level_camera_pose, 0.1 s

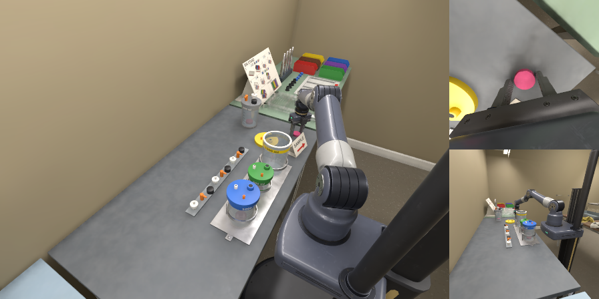R 420 766 1109, 0 100 0, 94 0 34, 52. Base. Camera 1636, 1 63 78, 100 -2 0
R605692527500600500594500534052 B500500500

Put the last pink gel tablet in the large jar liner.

R605692527500600500594500534040
